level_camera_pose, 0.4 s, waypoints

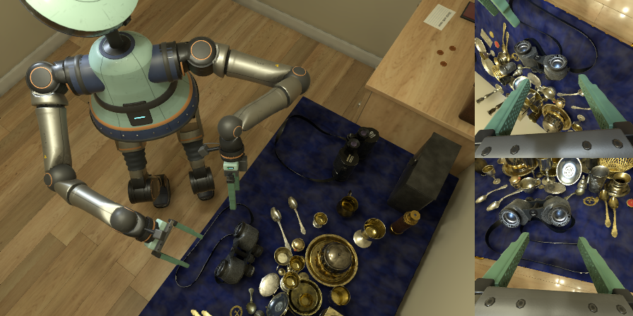R -160 1086 231, 72 67 -21, -43 18 -88, 80. L -31 1023 378, 3 85 -52, 10 51 85, 80. Camera 1205, -2 90 44, 100 2 0
R460771308572567479457518412080 L492756345503585448510551585080

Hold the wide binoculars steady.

done
